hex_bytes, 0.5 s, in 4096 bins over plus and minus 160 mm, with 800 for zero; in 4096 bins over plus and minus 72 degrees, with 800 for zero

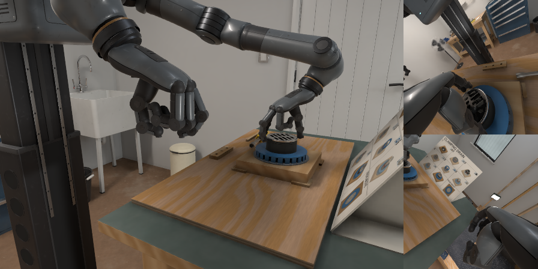R -47 115 390, 0 100 0, 96 -1 -27, 9, tips 17 29 107, 25 64 109, 6 44 75, -13 40 67. L 225 214 755, -1 100 0, 98 1 18, 95, tips 17 10 123, 29 -101 125, 6 -104 124, -13 -40 66. Base. Camera 319, 0 27 96, 100 0 0

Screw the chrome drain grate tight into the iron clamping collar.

7F87FA7F7800800800E848008008008008008008008008008008008008798005B57FF7FE754013800800800800800800800800800800800800800800800
